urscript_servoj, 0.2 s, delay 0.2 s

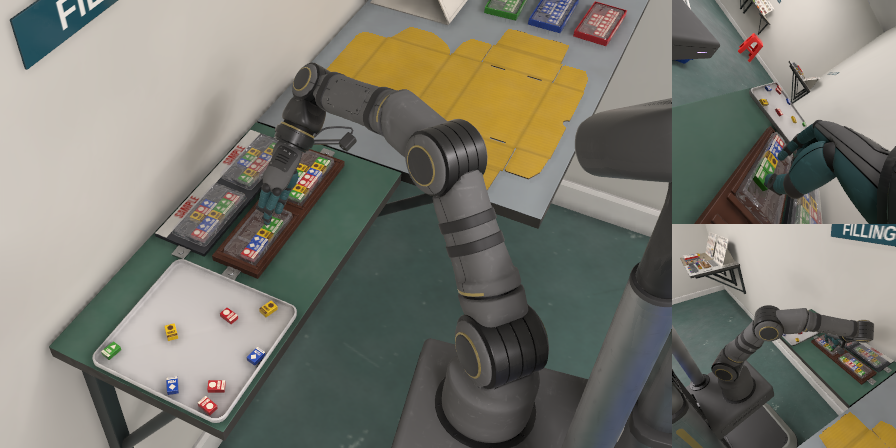R joints 49 37 12 74 37 91 -126, 459 -177 846, 14 17 -97, 15 97 19, 13, tips 13 22 104, 13 58 106, 5 36 62. Torso joints 373. Base. Camera 72 717 1829, 21 -66 -72, -95 -31 1
servoj([0.8495, 0.6416, 0.2175, 1.2877, 0.6436, 1.5914, -2.2068])
rq_move(215)
set_thumb([0.013, 0.022, 0.104])
set_index([0.013, 0.058, 0.106])
set_middle([0.005, 0.036, 0.062])
set_torso([0.373])
set_base([0.000, 0.000, 0.0000])

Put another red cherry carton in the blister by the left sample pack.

servoj([0.7309, 0.4039, 0.2488, 1.5900, 0.6646, 1.3627, -2.0340])
set_thumb([0.012, 0.022, 0.104])
set_index([0.012, 0.057, 0.106])
